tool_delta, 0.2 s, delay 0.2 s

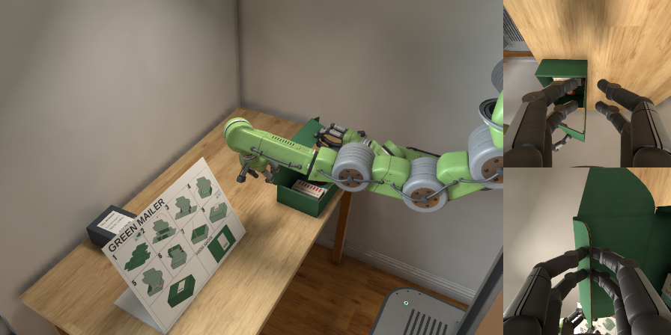R 227 827 1199, -84 6 54, 5 100 -4, 0, tips 18 -6 145, 18 7 147, -18 7 147, -18 -6 146. L 28 840 1013, 27 87 42, -84 0 55, 26, tips 19 21 147, 18 -21 147, -18 -21 147, -18 21 147. Base. Camera 1042, -1 63 78, 100 1 0

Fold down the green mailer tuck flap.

R500472497468501499500t500522487i500465475m500464474r500534478 L501501500500500500500t500499500i500500500m500500500r500500500 B500500500
